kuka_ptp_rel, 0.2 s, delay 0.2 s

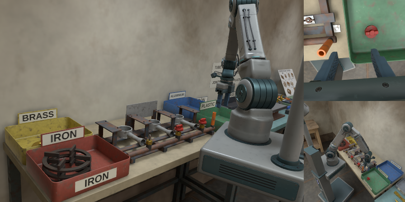R joints 49 28 -18 118 15 36 -59, 250 -400 125, 1 -1 -100, -32 -95 1, 58. Torso joints 573. Base. Camera -30 960 470, 44 -86 -26, -87 -48 9

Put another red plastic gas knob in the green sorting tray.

PTP_REL {A1 -5.56, A2 -2.56, A3 0.35, A4 5.60, A5 -0.62, A6 -3.29, A7 5.73}
